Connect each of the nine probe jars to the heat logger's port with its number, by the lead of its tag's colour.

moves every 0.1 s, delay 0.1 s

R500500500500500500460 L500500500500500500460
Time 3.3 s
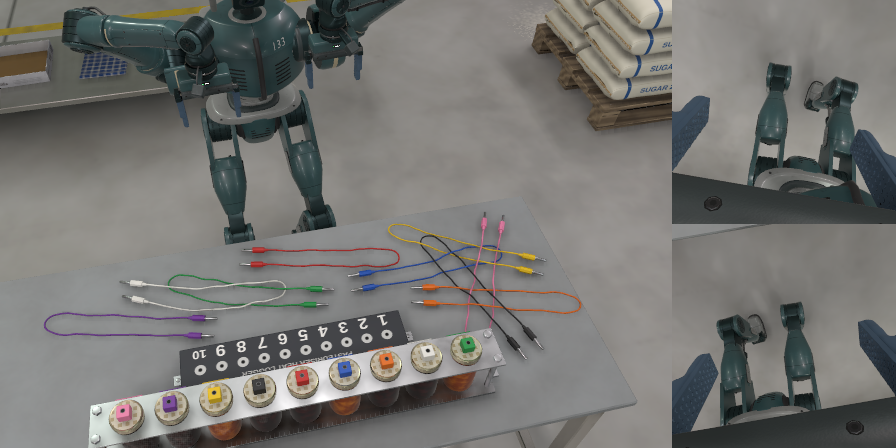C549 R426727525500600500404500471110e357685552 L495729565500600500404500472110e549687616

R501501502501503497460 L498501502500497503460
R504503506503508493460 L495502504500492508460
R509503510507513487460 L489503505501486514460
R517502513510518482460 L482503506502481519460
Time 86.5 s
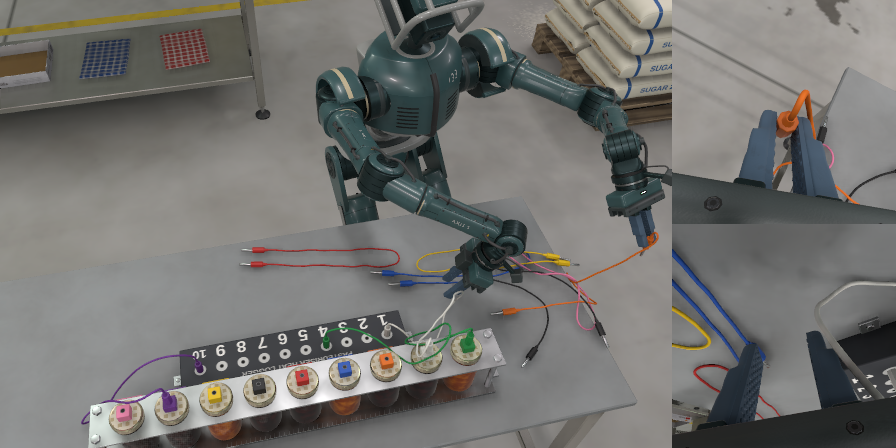C549 R561792452450587503495501400036e521729480 L662752453533574441412501453013e662741553

hold
hold
hold
hold
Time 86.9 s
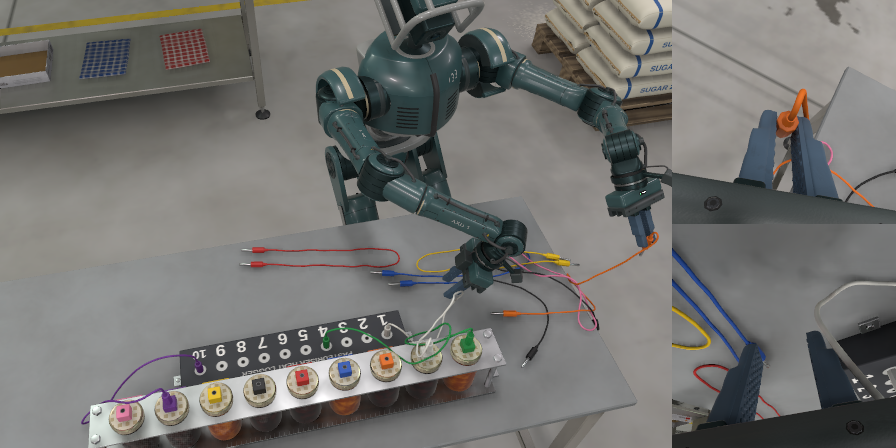C549 R561792452450587503495501400036e521729480 L662753453533574441412501452013e662741553

hold
hold
hold
hold
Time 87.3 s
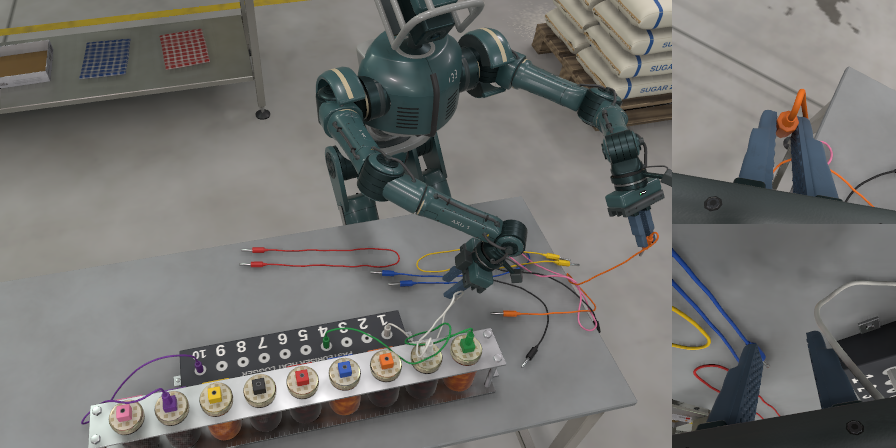C549 R561792452450587503495501400036e521729480 L662753453533574441412501452013e662741553

hold
hold
hold
hold
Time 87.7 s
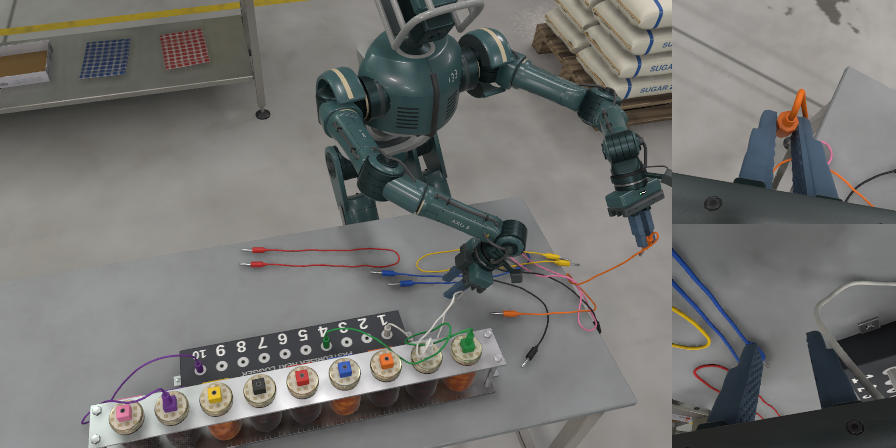C549 R561792452450587503495501400036e521729480 L662753453533574441412501452013e662741553

hold
hold
hold
hold
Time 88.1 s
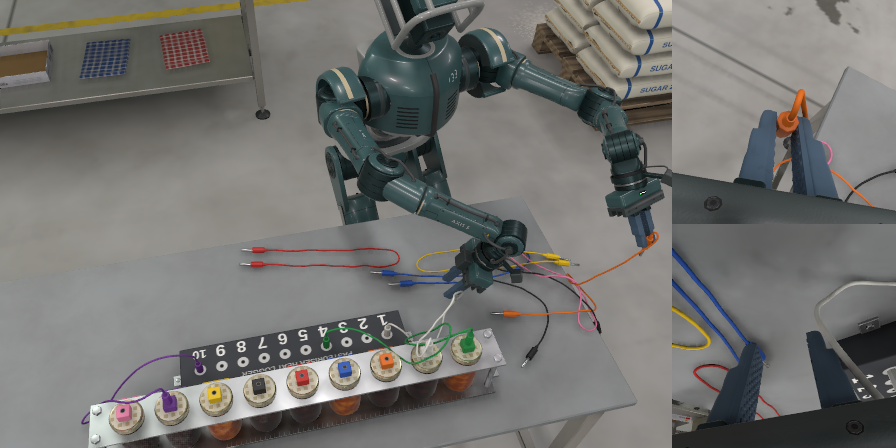C549 R561792452450587503495501400036e521729480 L662753453533574441412501452013e662741553

hold
R495495502499503496500 L492500504500500501500
R490488504498506491500 L483500510
R482479505497510484500e449480493 L469500518
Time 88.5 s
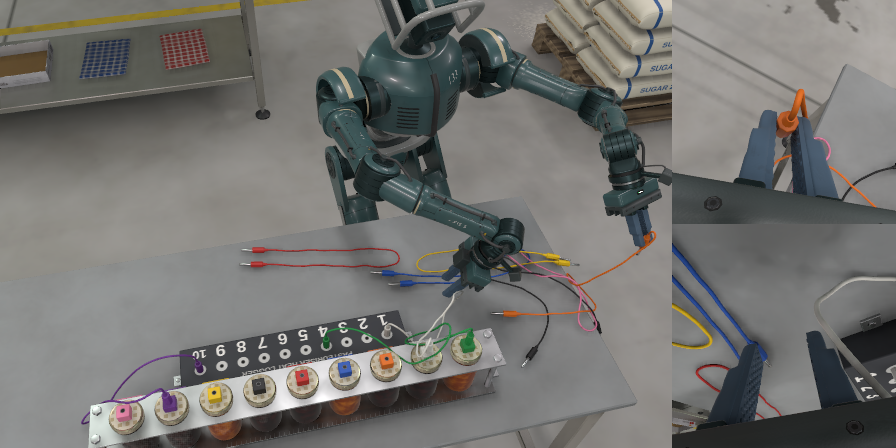C549 R559790453456590504490500400036e514726479 L659753455532574441412500453013e663741553

R477472507497513479500e432478497 L459501524
R473466509495516476500 L452501527e502501503
R473464509493517475500 L450500528500500501500e500499500
R472462508492517474500 L451501528
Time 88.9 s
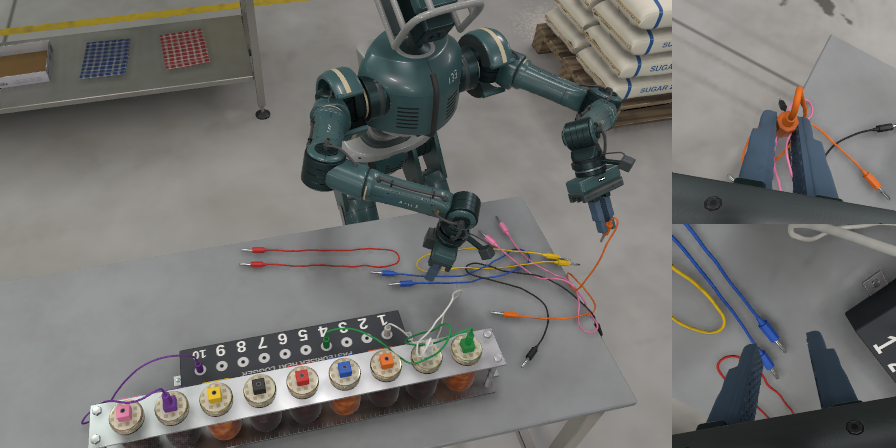C549 R550778456486599503471499404036e491719478 L641753465532574440412500453013e663742554

R471463507491516476500 L455501525
R472464505489515478500 L466501519
R474467505489514480500 L478501513
R480474503491512485500 L489501507
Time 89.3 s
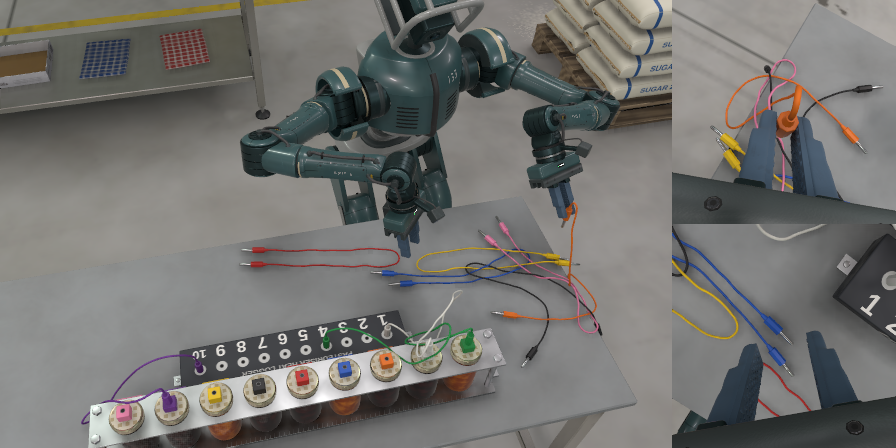C549 R536759459524596484446499416036e452721492 L624753475532574440412499452013e661743551

R487483502494508491500 L496500502
R494492500497503496500
hold
R500500500
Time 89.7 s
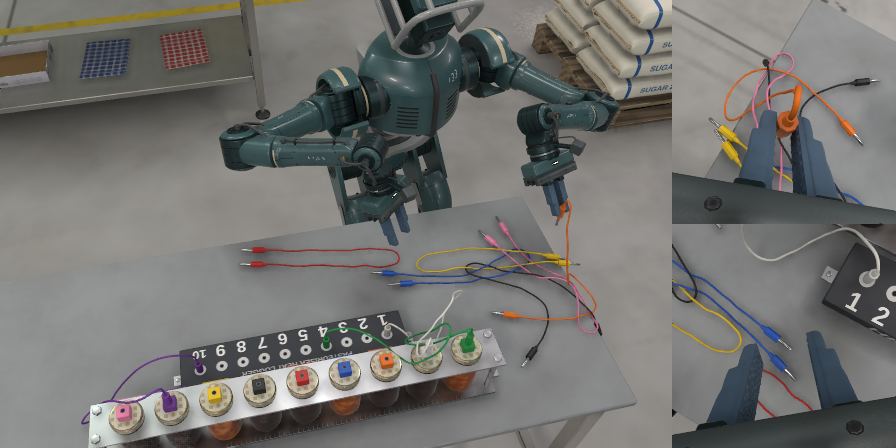C549 R532755459531592476440500420036e446723497 L623754476532574441412499452013e660742550

hold
hold
B500497495
B501492487
B502487479
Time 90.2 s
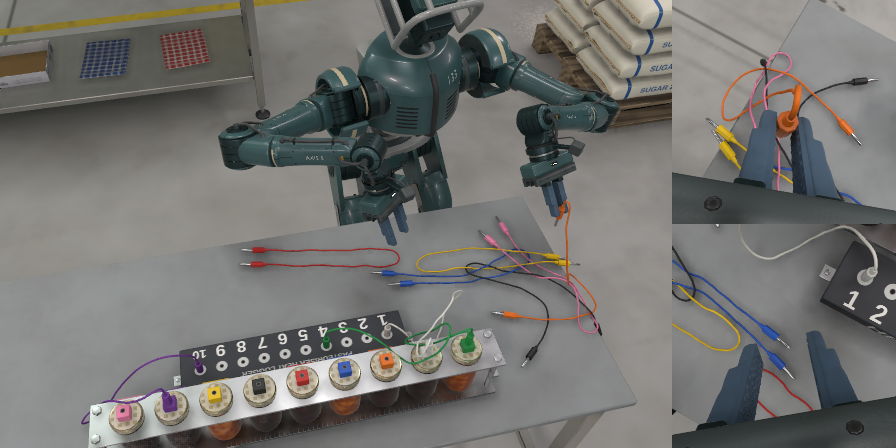C549 R530755459531592476439499420036e445723497 L621754475531574440411499453013e660742550

B502482471
B502478463
B502475456
B502471450
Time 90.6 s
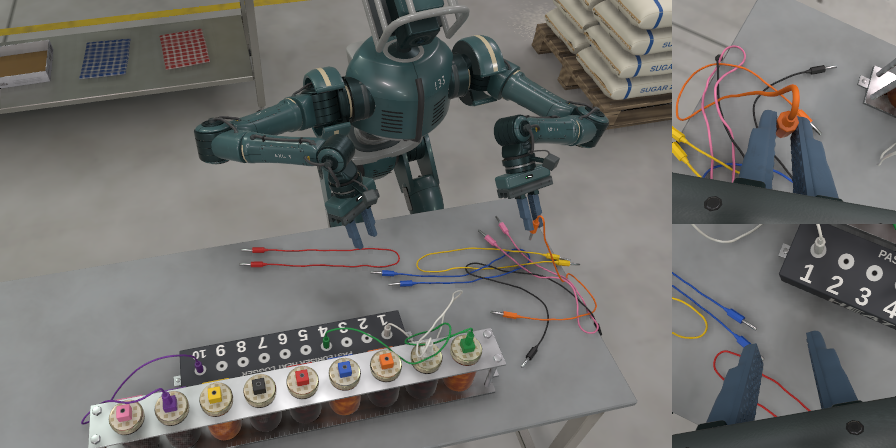C549 R506755457528592473430500428036e425723505 L598754461524574437407499464013e645742531

B503468446
B503465442
B503465440
B502464438
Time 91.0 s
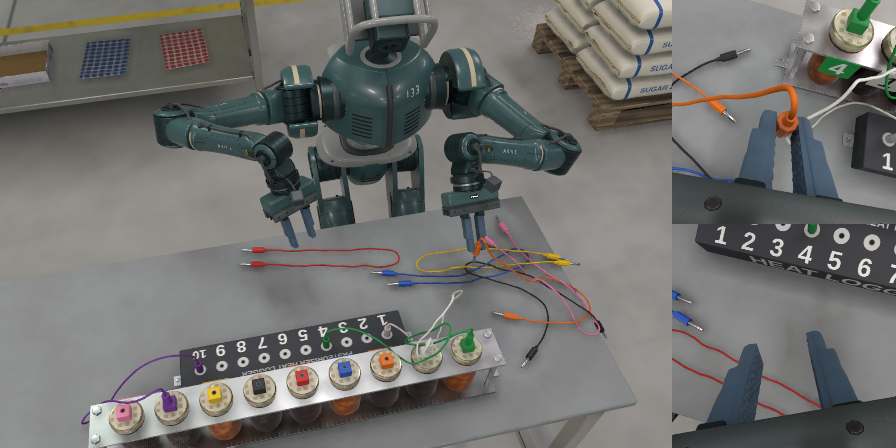C549 R475755458523592469420500440036e406723515 L566754448514574434402499479013e627742513

B502465440
B502466442
B503467444
B503470450
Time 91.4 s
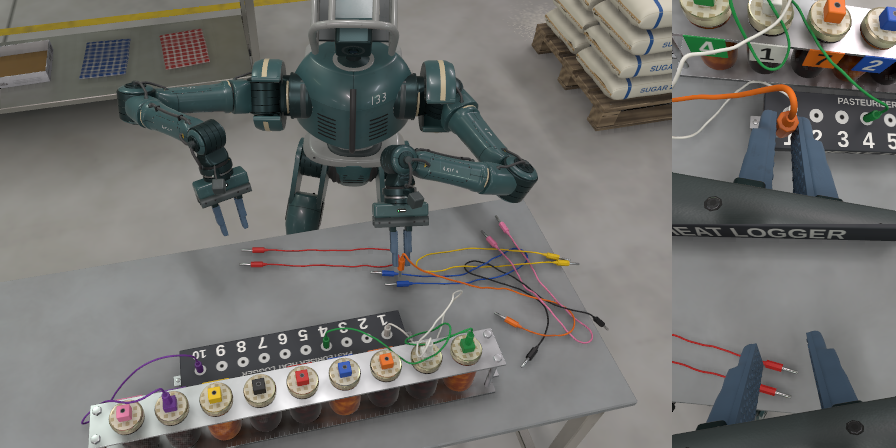C549 R434755467517592465410500457036e375723541 L521754439500574433400500499013e590742487

B502473455
B502477461
B502482468
B501486476
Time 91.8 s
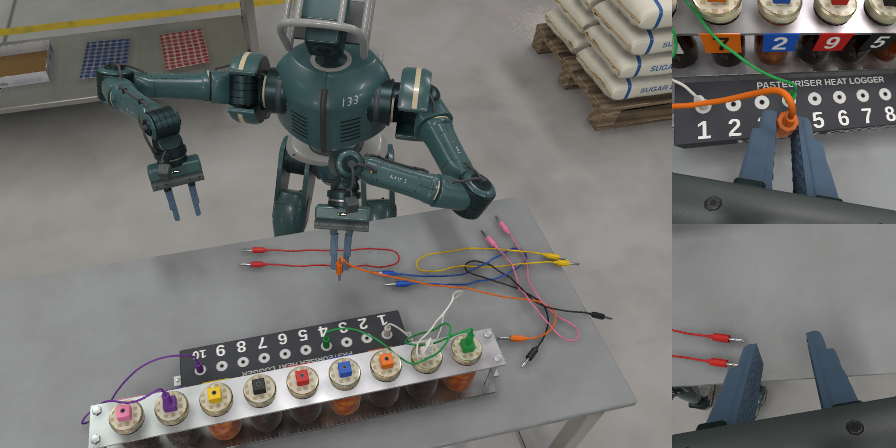C549 R412755476512592463405500468036e364723554 L496753438493574433401500511013e571742479

B501491484
B501496493
hold
hold
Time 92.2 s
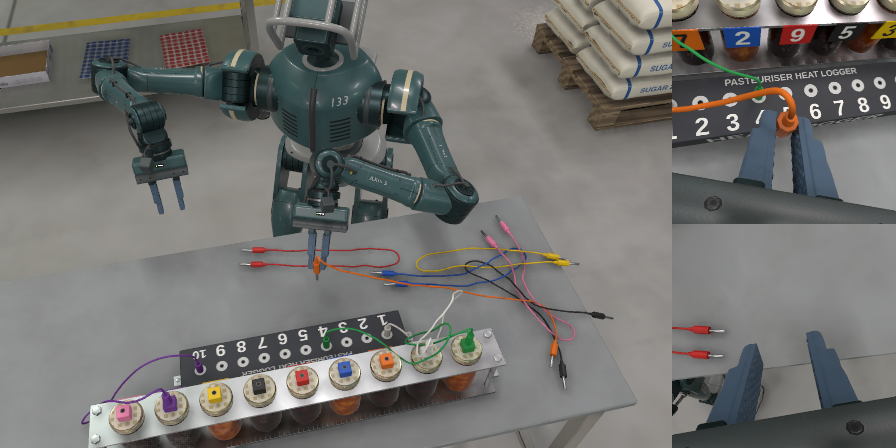C549 R405755480511592463404500472036e358723561 L487753438490574434401500515013e562742475

hold
hold
hold
hold
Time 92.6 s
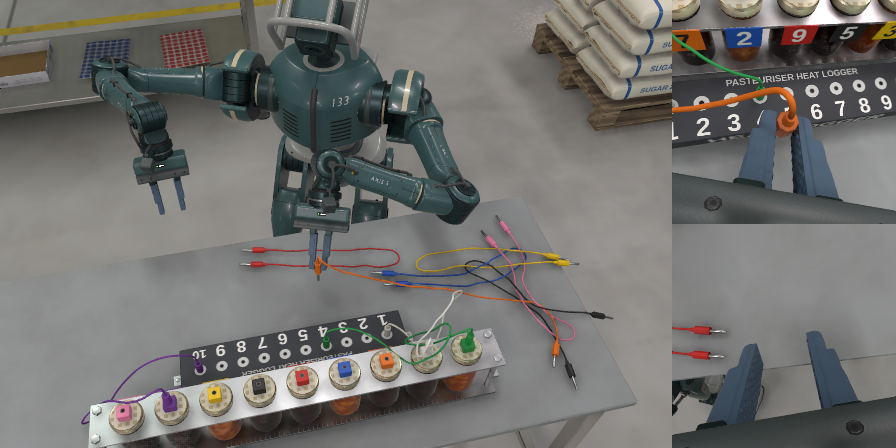C549 R405755479511592463404500472036e358723561 L487753438490574434401499515013e562742475

L495505497
L488511492
L479518486
L472524482499500499500
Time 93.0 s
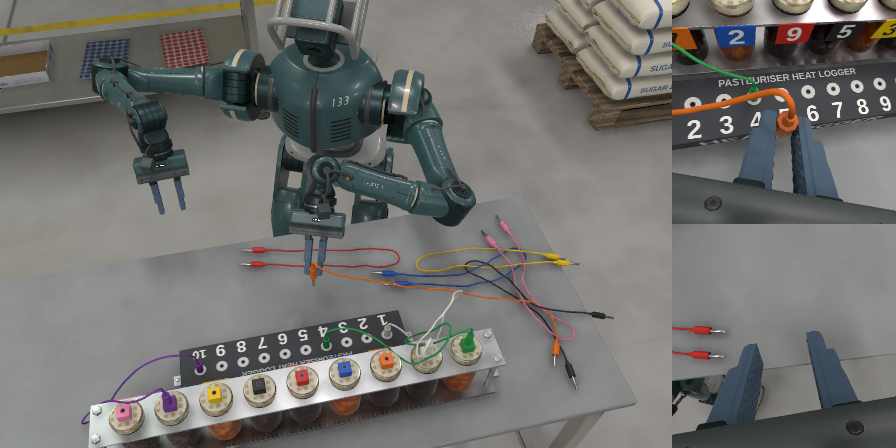C549 R405755480511592463404500472036e358723561 L484757436490574434401499515013e560744475

L468529479
L467530477
L467530477
L469529477499500501500
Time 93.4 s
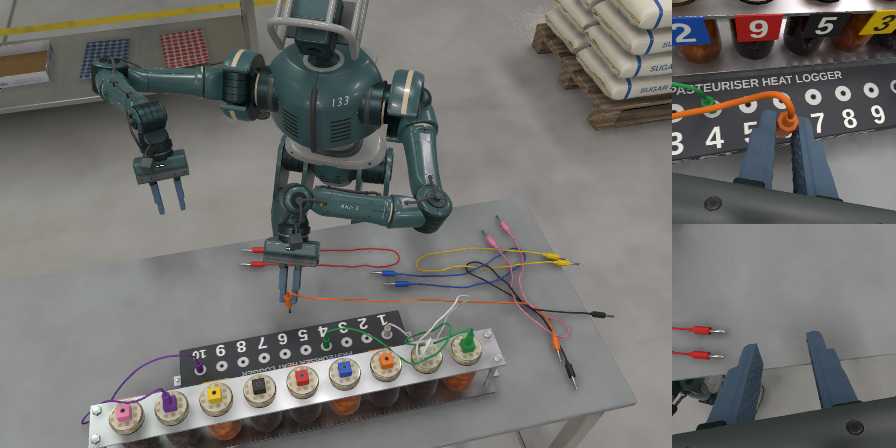C549 R405755480511592463404500472036e358723561 L468771425491574433401501514013e545749474

L476527479
L485521481e485505502
L492516486e490502501
L497509491
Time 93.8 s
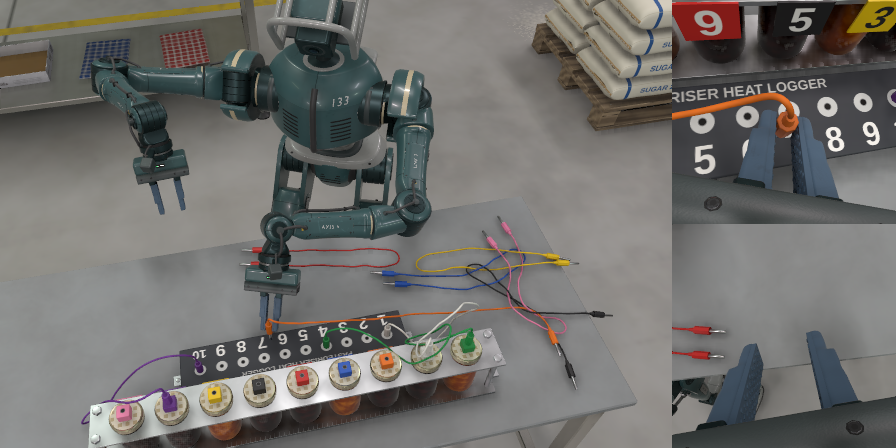C549 R405755479511592463404500472036e358722561 L460781417490574433401500514013e537752475

L500505496500500500500
L500501499
hold
hold
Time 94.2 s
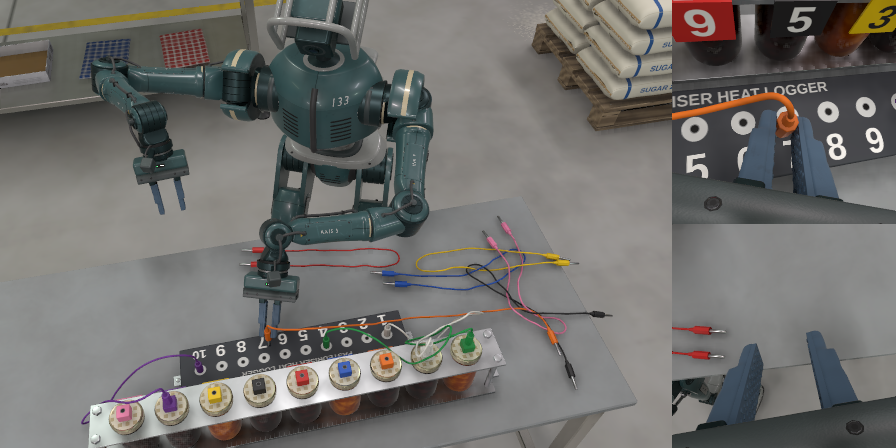C549 R405755480511592463404500472036e358723561 L460782416490574433401500514013e536753475

L496500494
L493502488
L493503488
L495503491
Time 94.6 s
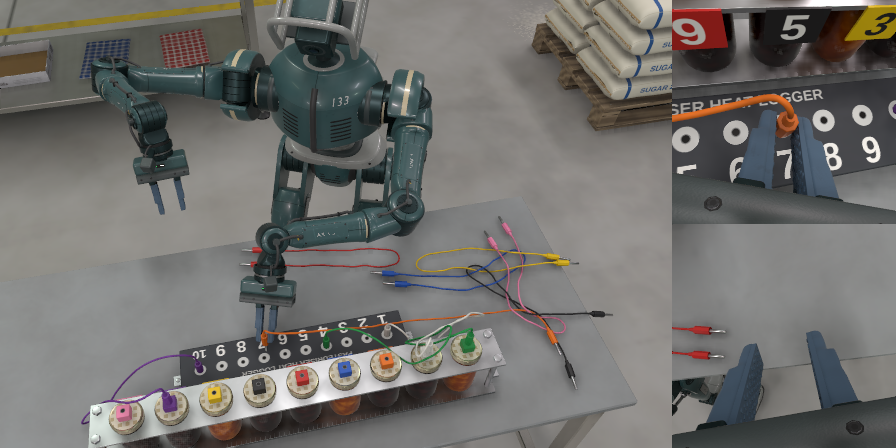C549 R405755480511592463404500472036e358723561 L458783412491574433401500514013e533752475

L496503495
L498505498
L500507499
L500507498
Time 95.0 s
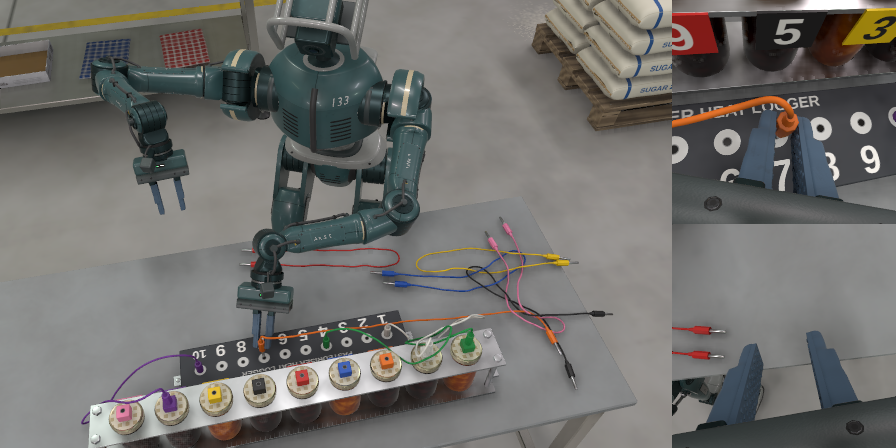C549 R405755480511592463404500472036e358723561 L457785410490574433401500514013e531753476

L500509498
L499510500
L500510500
hold
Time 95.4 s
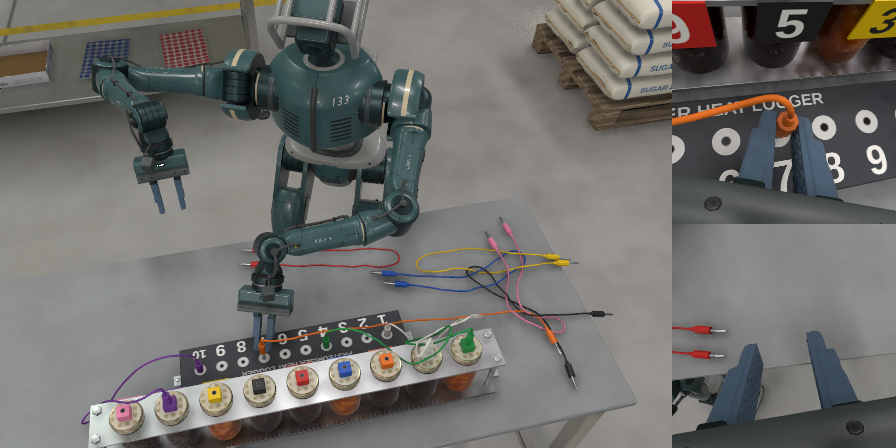C549 R405755480511592463404500472036e358723561 L457789410491574433401500514013e531755476

hold
hold
L500507499501500500500
L500514499502500499500
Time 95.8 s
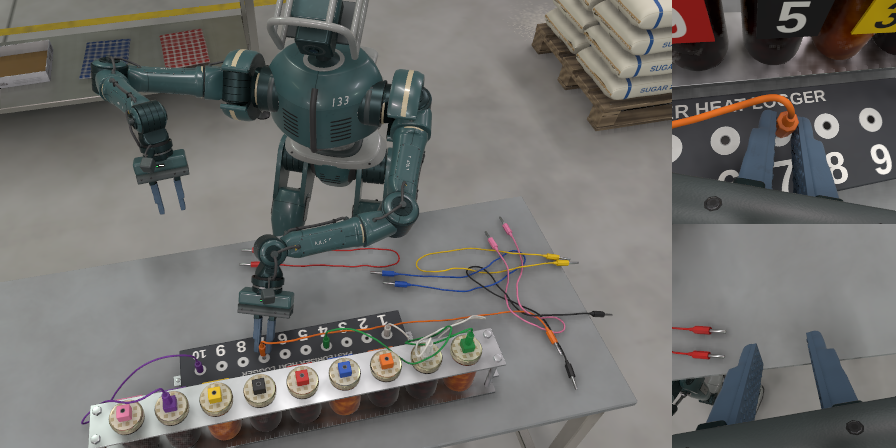C549 R405755480511592463404500472036e358723561 L457790410490574434401500514013e531755476

L500518499502500499500
L500518500502500500500
L500520500
L500519500
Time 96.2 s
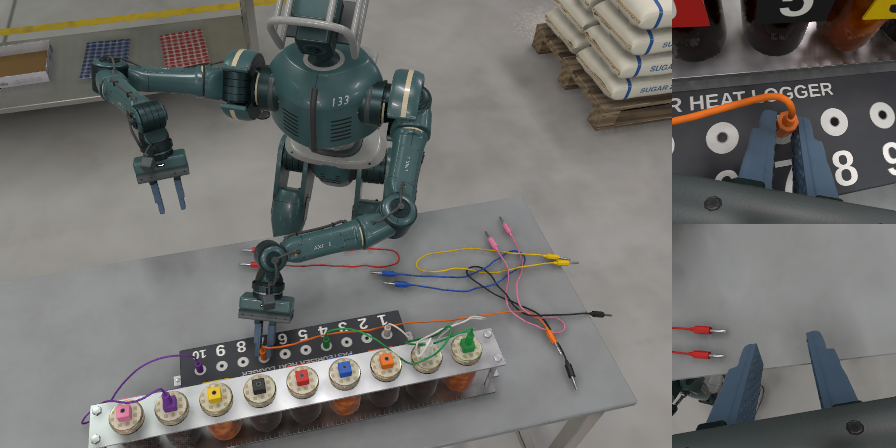C549 R405755480511592462404500472036e358722561 L457794410491575434401500514013e530757477

L500519500
hold
hold
hold
L500512500503500499500
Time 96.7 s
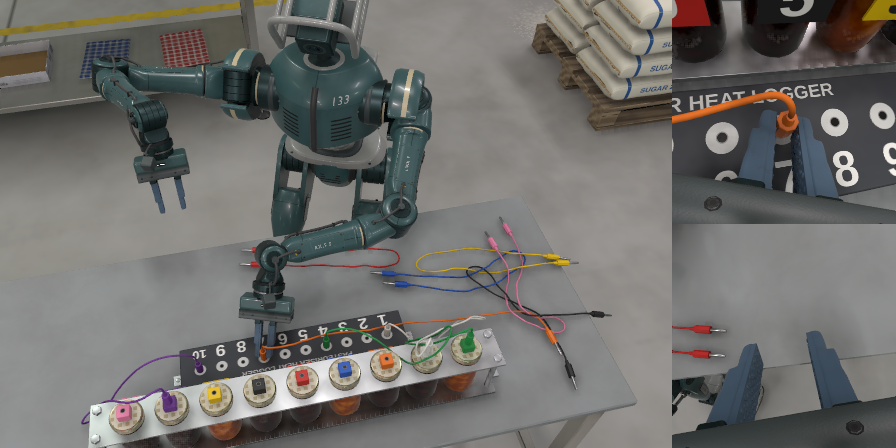C549 R405755480511592462404499472036e358723561 L457794410490574433401500514013e531758477

L500505500502500499500e501496499
L500500500501500500500
L500496500500500500500
hold
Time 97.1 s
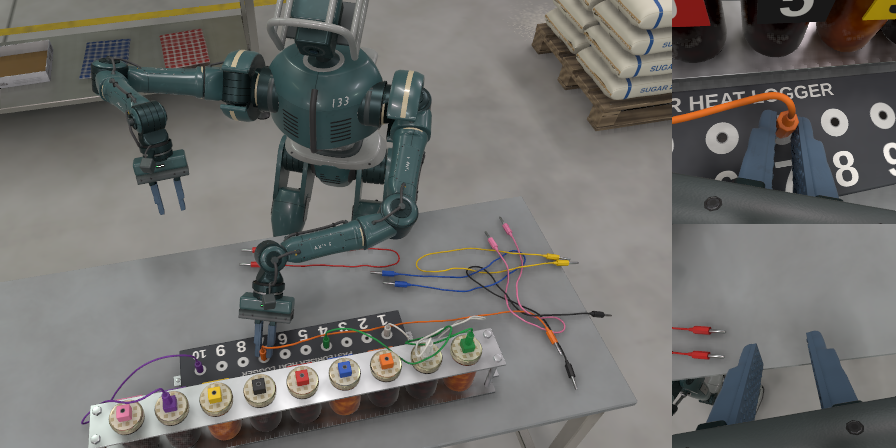C549 R405755479511592463404500472036e358723561 L457794410491574433401500514013e531757476

L499495500
hold
hold
L500497500499500500522
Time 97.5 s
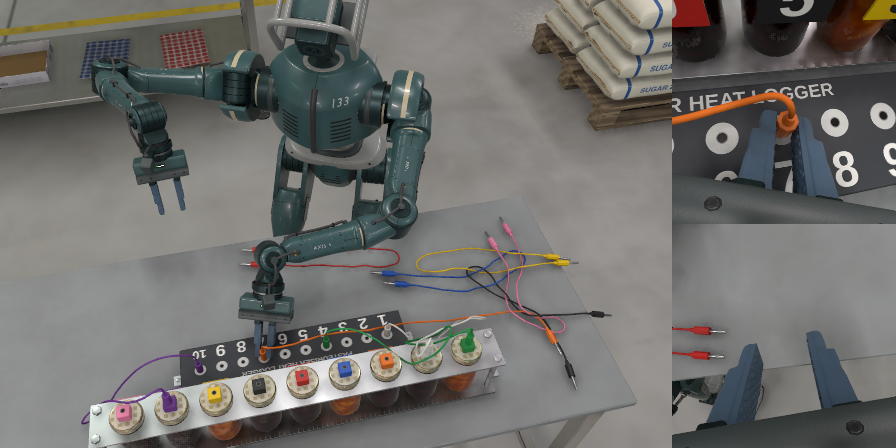C549 R405755479511592463404500472036e358723561 L457794410491574434401500514013e531756477

L500498500
hold
L500502502
L501496504500500500500
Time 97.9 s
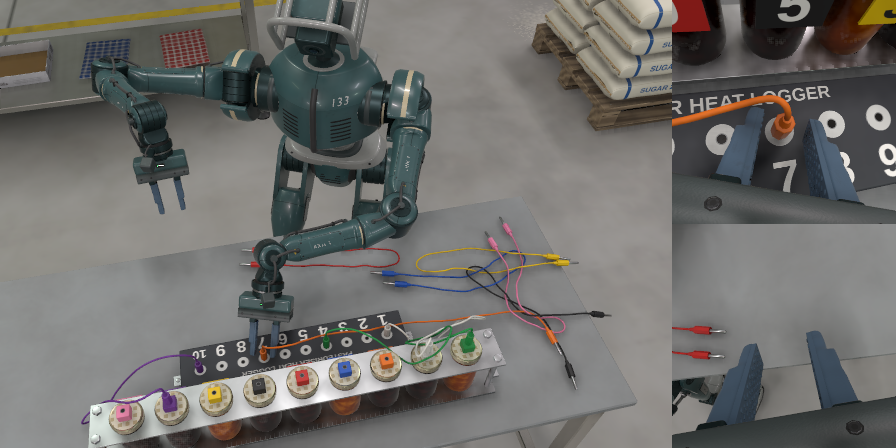C549 R405755479511592463404500472036e358723561 L457793410491574433401500514035e531756477

L502486508
L502475514
L503470520501502500500
L504470524504507499500
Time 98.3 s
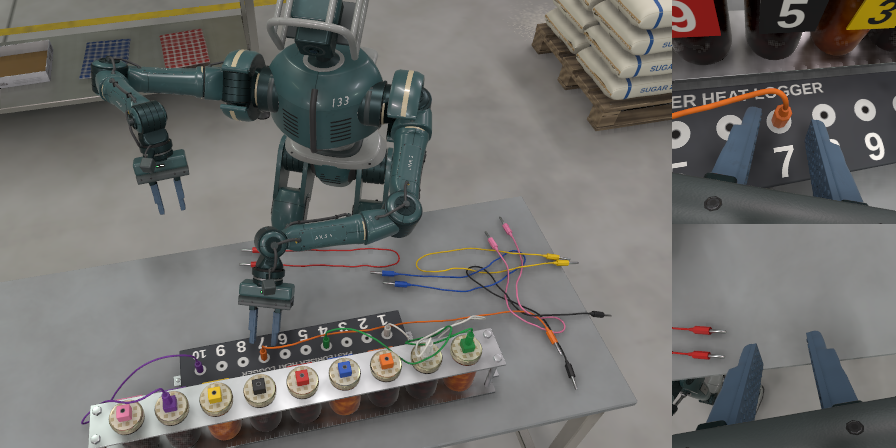C549 R405755479511592463404500472036e358723561 L457784415490574433401500514035e533754476

L506474526507513498500
L508479529510520497500
L510484530512524495500e526490498
L515487531513526493500e525490499
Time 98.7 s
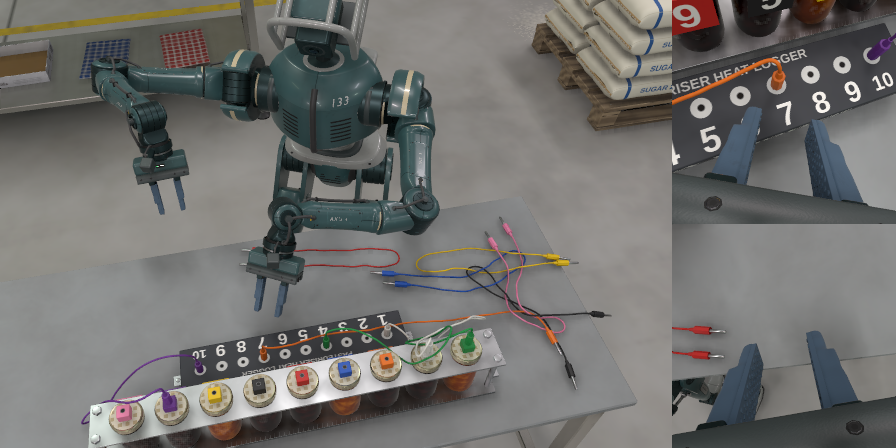C549 R405755480511592463404500472036e358723561 L461773429477583449409501542035e544749474

L519488533513527492500e523492500
L523488533513528491500e520490500
L527489532512528490500
L531490530510528489500
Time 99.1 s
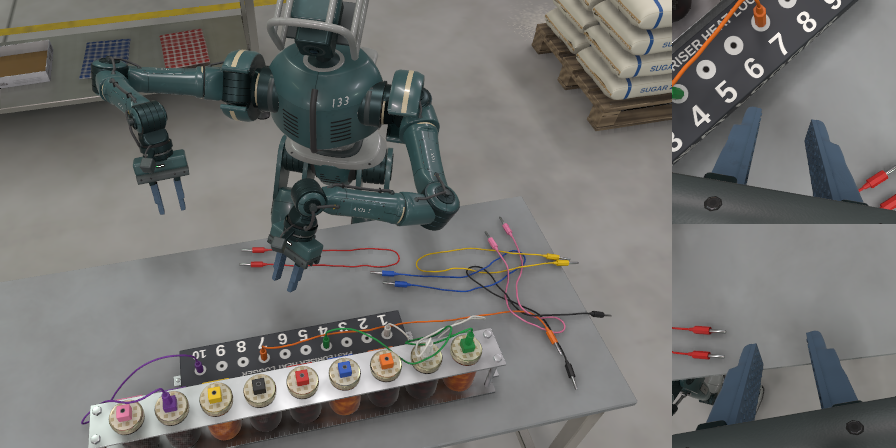C549 R405755480511592463404500472036e358723561 L470768441473592472430501572035e552746474

L535490528509528488500
L539491526507528486500e522480503
L541492522506528486500e526468506
L543492518505527486500e525465508
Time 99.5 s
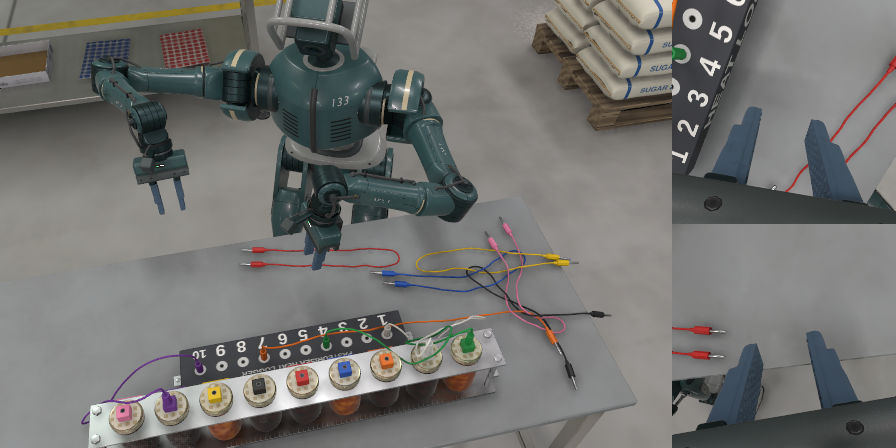C549 R405755480511592463404500472036e358722561 L488763454486599494472502596035e564736476

L545492515503527485500e525466511
L545492511501527485500e524468513
L546492507500527485500e522468515
L544494502499527485500e521470517
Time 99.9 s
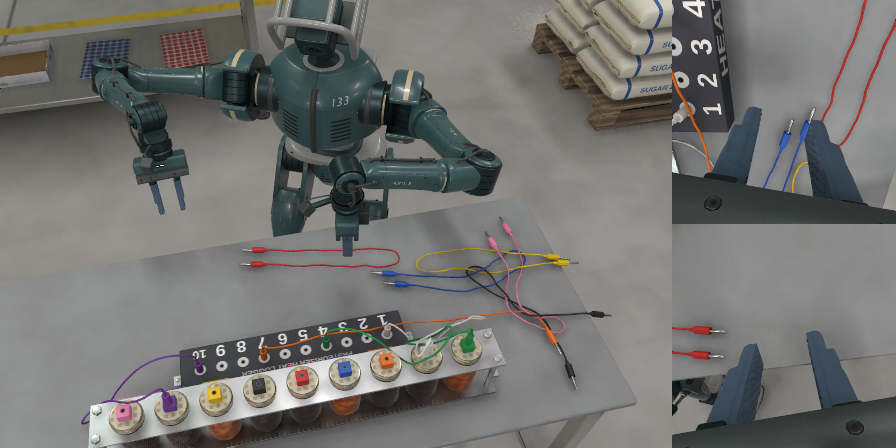C549 R405755480511592463404500472036e358723561 L508760459507600497513502599035e575722482

L543494498497527486500e521472519
L541494494495527486500e521476520
L539494491493528486500e521481520
L534496489492528488500e521488520
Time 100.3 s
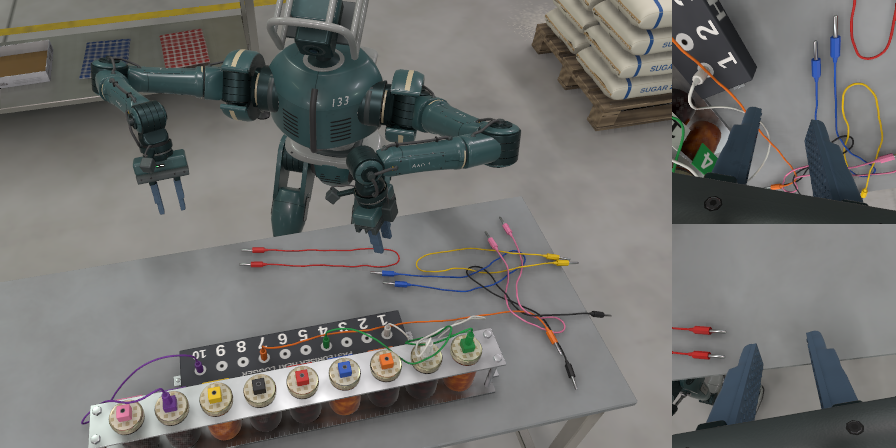C549 R405755480511592463404500472036e358723561 L525758458523596485548502588035e582713488

L531496487491527489500
L527496485490527489500
L524497484489527490500
L519498484488527492500
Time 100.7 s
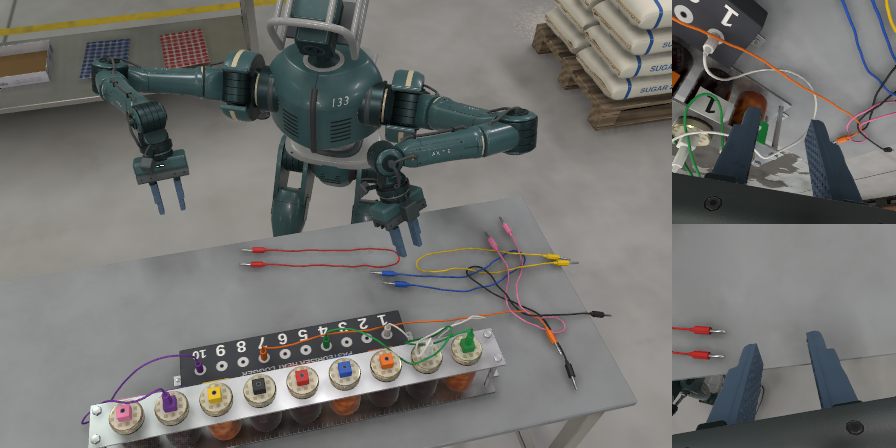C549 R405755480511592463404500472036e358723561 L539756451527587458583501555035e595713499

L515499485487527493500
L510500487487526494500
L507500489488524496500
L504500492491518498500
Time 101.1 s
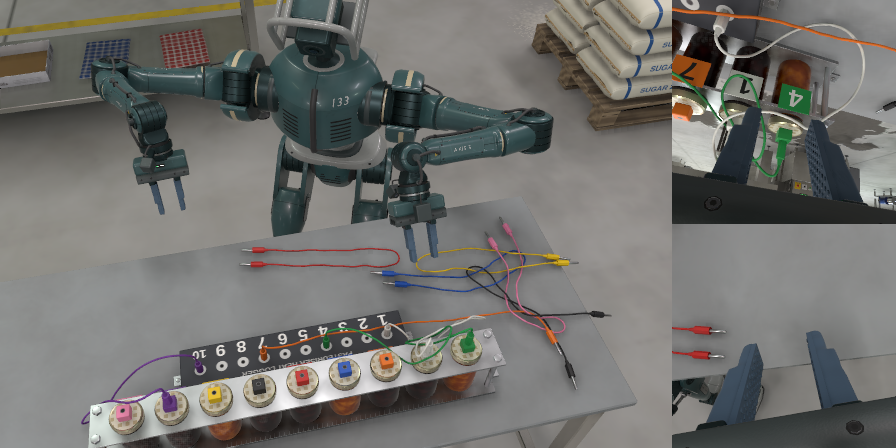C549 R405755480511592463404500472036e358723561 L544756445512574434598500518035e607722509

L502500495494511499500
L501500498497506499500
hold
L500500500
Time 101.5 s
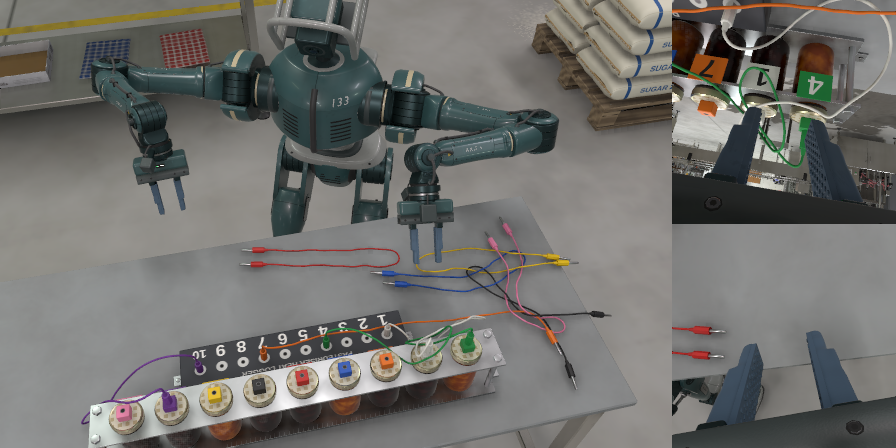C549 R405755480511592463404500472036e358723561 L545756443505570429600500507035e611726512

hold
B500501501
B498505509
B496512523
B493520537
B491526547
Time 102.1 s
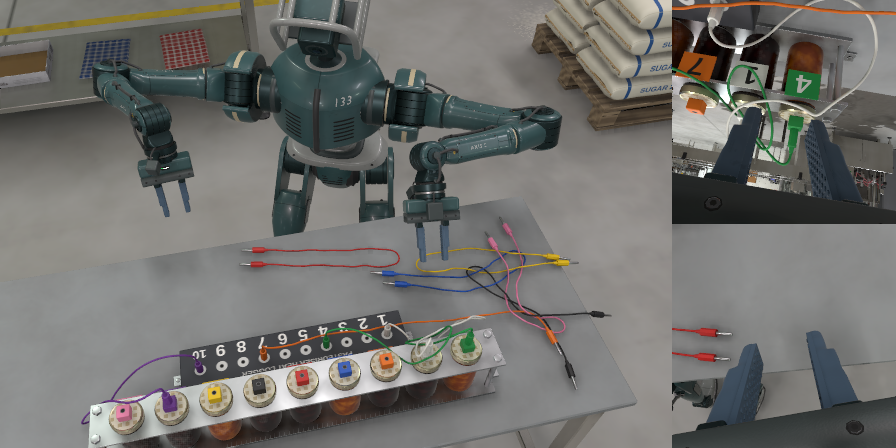C549 R410755477512592463405500469036e361723557 L551755446508570429599500510035e615726517

B490528551
B490525547
B492520538
B496512523
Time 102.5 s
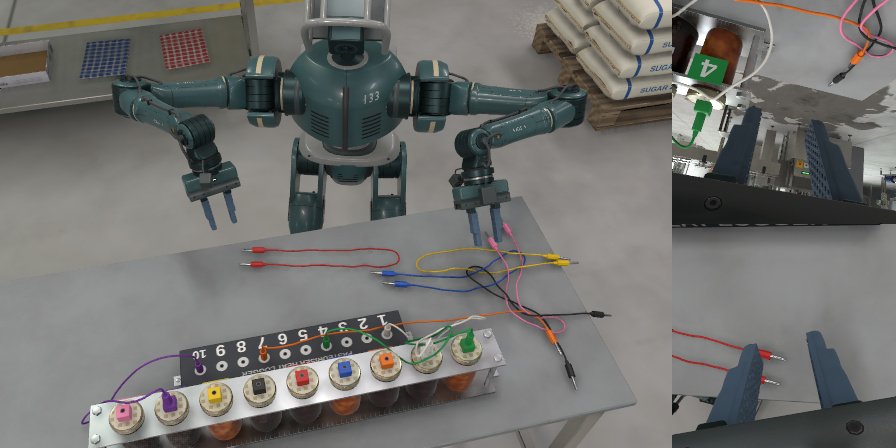C549 R442755468518592465411500454036e381723537 L586756459519570431596500526035e638726542

hold
hold
hold
hold
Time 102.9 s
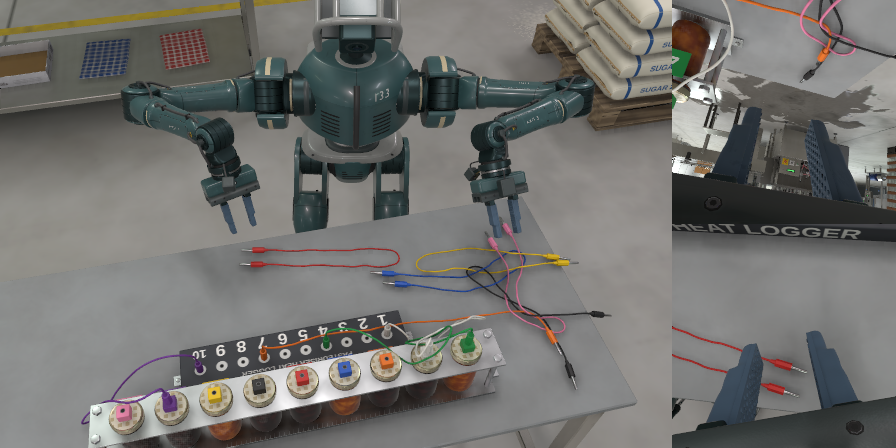C549 R446755466519592466413500451036e383723536 L590756462521570432596500529035e639726544

hold
hold
L505505496
L512512490
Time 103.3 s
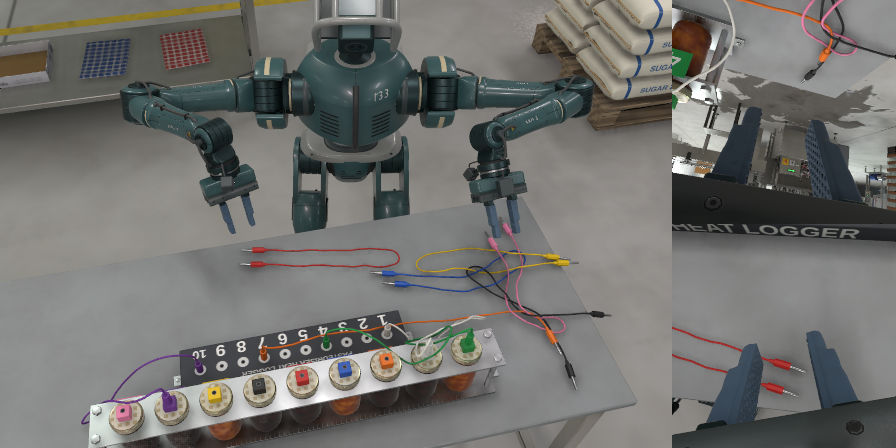C549 R446755466519592466413500451036e382723536 L590756462521570432596500529035e639726544

L522522482
L529529476
L533534473
L535535472
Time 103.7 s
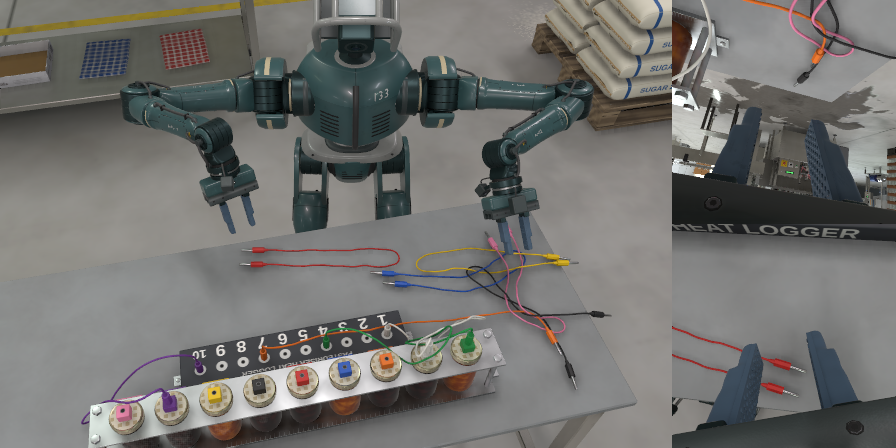C549 R446755467519592466413500451036e383723536 L599764454521570432596500529035e640730545

L535535472
L533535473500500500500
L529534477
L522531482
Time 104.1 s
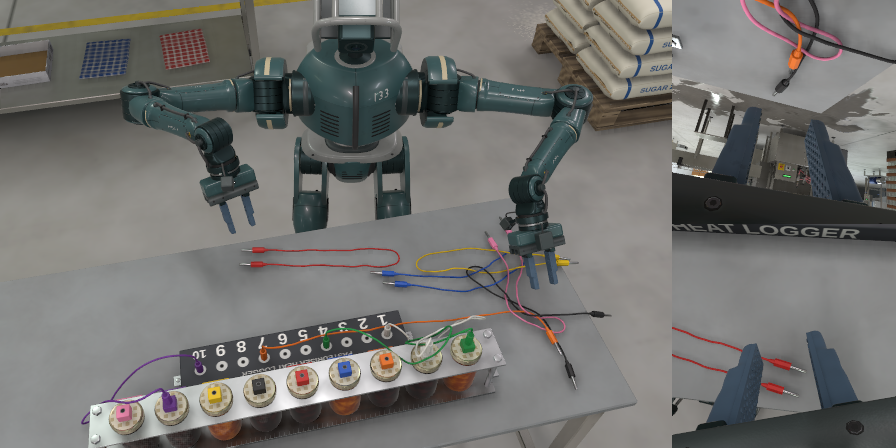C549 R446755467519592466413500451036e383723536 L616782441521571432596500529035e640734543

L512523490
L505515496e498499495
L501506499500500500500
L500501499
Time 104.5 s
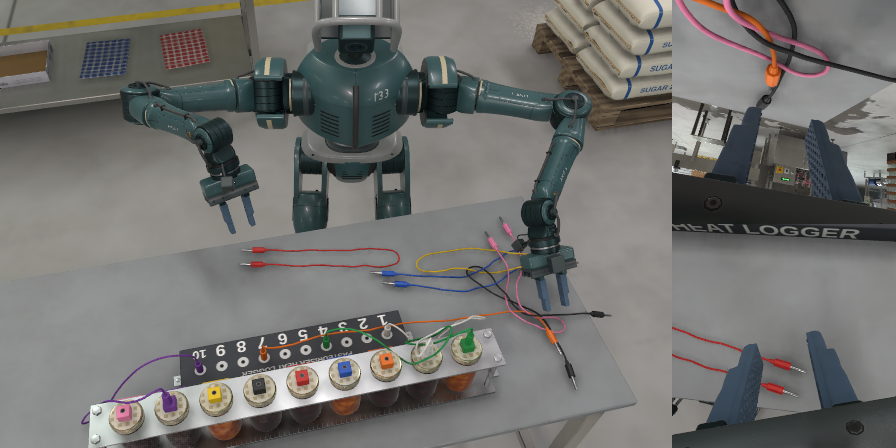C549 R446755466519592466413500451036e383723536 L621791437520570432596500529035e639734541

hold
hold
L499509488500499500487
L498519476500497499500
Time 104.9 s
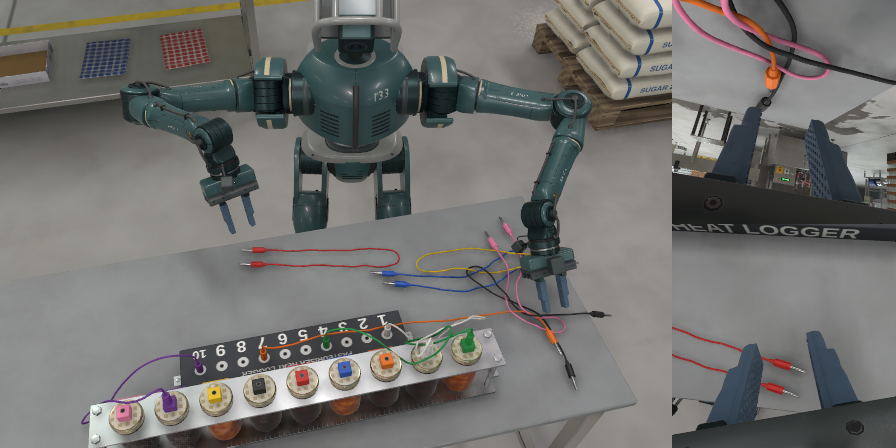C549 R446755466519592466413500451036e383723536 L621791437520571432596500529035e639734541

L497523475501497499500
L497521482500498500500
L499517491
L499512497
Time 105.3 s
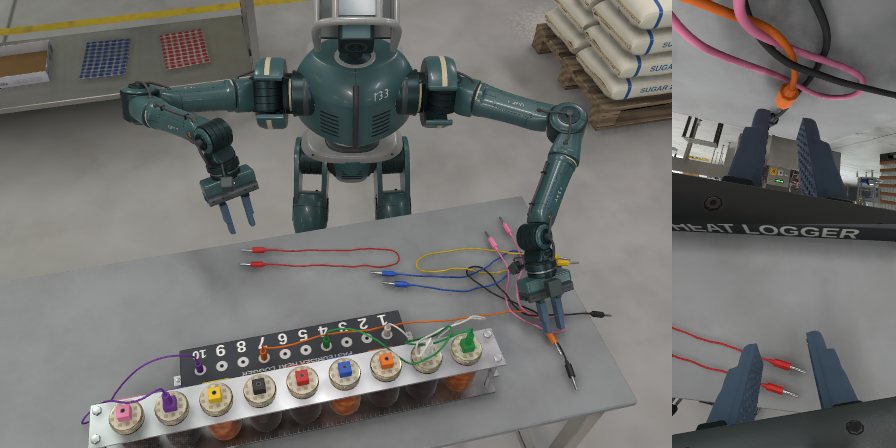C549 R446755466519592466413500451036e383723536 L620800427524571433594499533022e634736529

L497507499
L495502498
L492500497
L490501497
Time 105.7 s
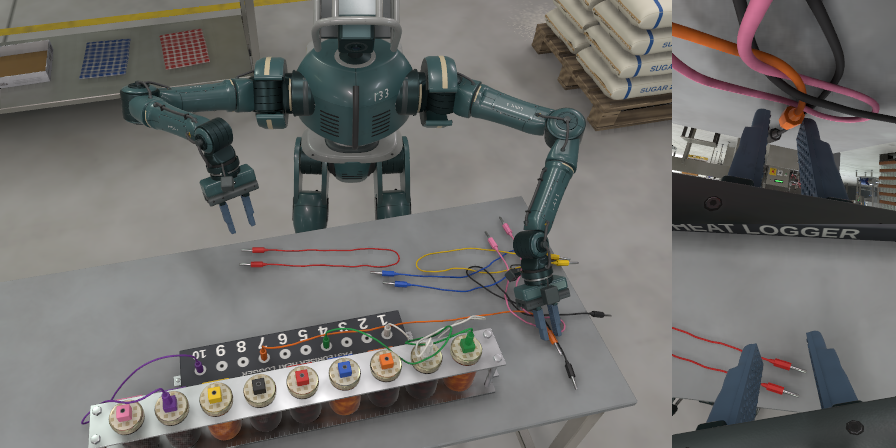C549 R446755466519592466413500451036e383723536 L618804425524570433594500533022e633737526

L493502498
L497503499
L500504500
L500505500
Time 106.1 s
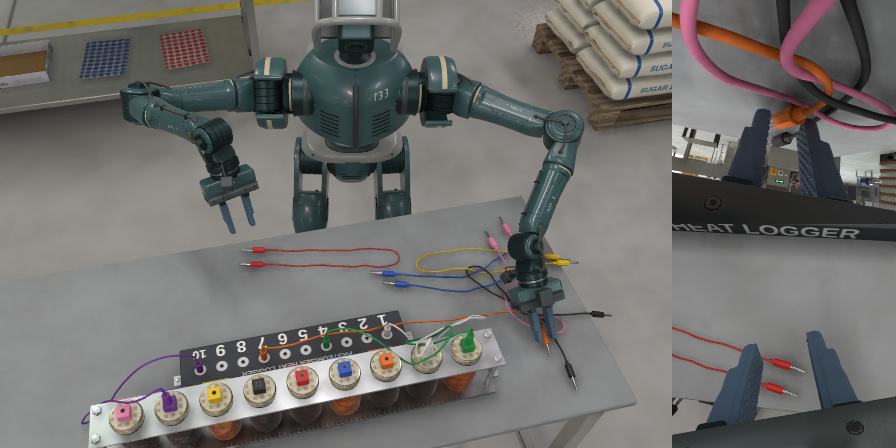C549 R446755466519592466413500451036e383723536 L615804425524571433594500533022e632737525

hold
hold
hold
L500502501
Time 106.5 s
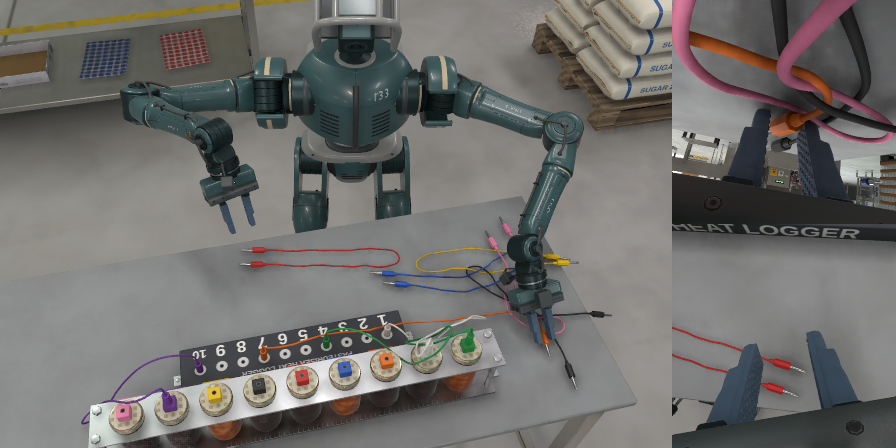C549 R446755466519592466413500451036e383723536 L615806425524570433594500533022e632738525

L500503502
hold
hold
L500503502501500500477
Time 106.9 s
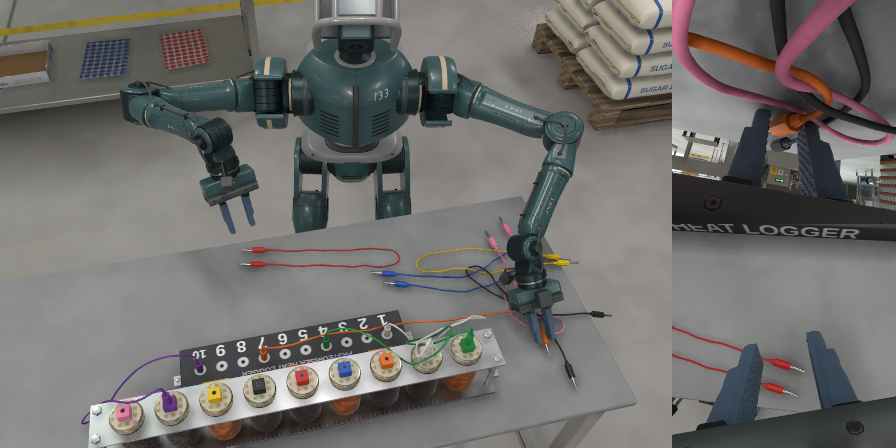C549 R446755467519592466413500451036e383723536 L615806425524570433594500533023e632738525

hold
hold
L501503501
hold
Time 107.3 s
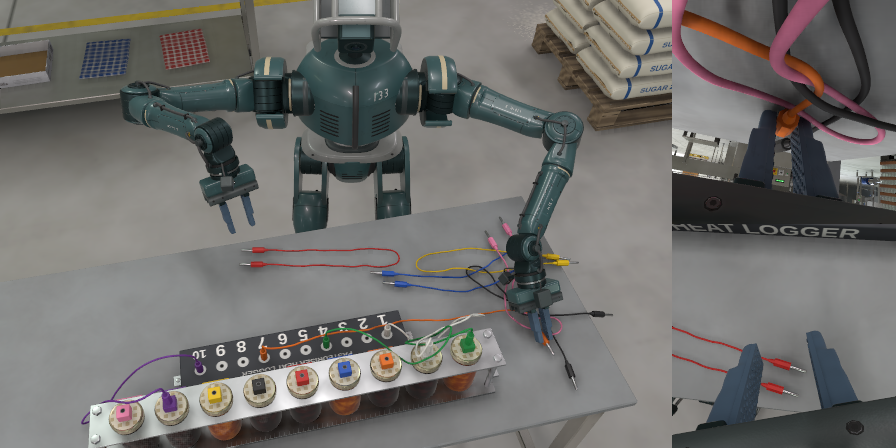C549 R446755467519592466413500451036e382723536 L615806425523570433594500533013e632738525

hold
hold
L501496501
L501488502502499500500
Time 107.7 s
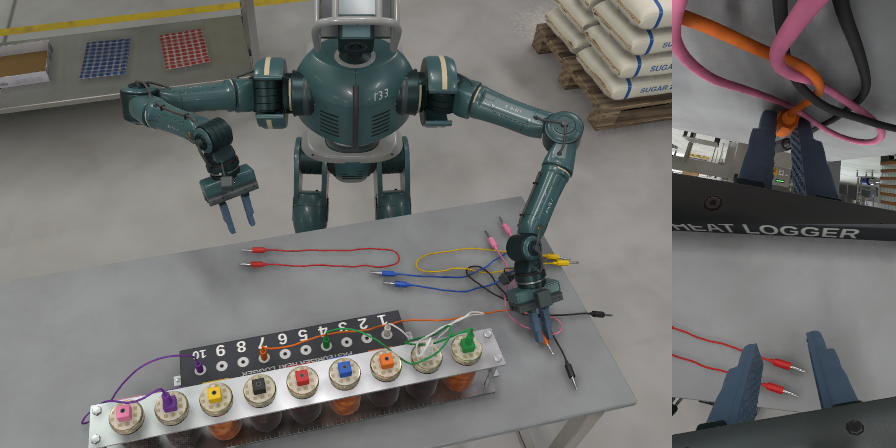C549 R446755467519592466413500451036e383723536 L615806425523570433594500533013e632738525

L497477503503495501500
L494472506505490502500
L489472511508483504500e491482489
L485474515511478506500
